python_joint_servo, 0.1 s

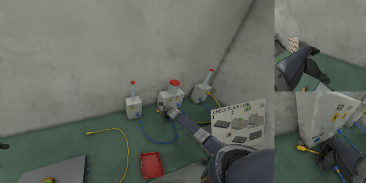R joints 71 49 -90 78 16 -54 86, 561 -417 -4, 29 18 -94, 54 -84 0, 0, tips 18 36 107, 19 53 109, 6 43 74, -10 40 66, -21 39 59. L joints 84 55 -48 124 39 -93 57, 440 420 313, 47 -12 -87, -62 -75 -23, 96, tips 15 12 123, 21 -106 124, 4 -106 125, -13 -107 122, -28 -104 102. Torso joints 590. Base. Camera 114 -25 665, 76 -24 -61, -30 -95 0
right.servo_j([1.241, 0.856, -1.563, 1.356, 0.284, -0.943, 1.508])
right.gripper.move(0.000)
right.move_thumb(0.018, 0.036, 0.107)
right.move_index(0.019, 0.053, 0.109)
right.move_middle(0.006, 0.043, 0.074)
right.move_ring(-0.010, 0.040, 0.066)
right.move_little(-0.021, 0.039, 0.059)
left.servo_j([1.462, 0.958, -0.840, 2.161, 0.681, -1.620, 0.999])
left.gripper.move(0.096)
left.move_thumb(0.015, 0.012, 0.123)
left.move_index(0.021, -0.106, 0.124)
left.move_middle(0.004, -0.106, 0.125)
left.move_ring(-0.013, -0.107, 0.122)
left.move_little(-0.028, -0.104, 0.102)
torso.move(0.590)
base.move(0.000, 0.000, 0.000)

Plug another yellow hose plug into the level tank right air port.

right.servo_j([1.240, 0.855, -1.563, 1.355, 0.284, -0.944, 1.509])
right.move_thumb(0.021, 0.057, 0.093)
right.move_index(0.024, 0.033, 0.093)
right.move_middle(0.006, 0.043, 0.071)
right.move_ring(-0.010, 0.040, 0.063)
right.move_little(-0.020, 0.039, 0.056)
left.servo_j([1.461, 0.959, -0.840, 2.161, 0.681, -1.621, 1.000])
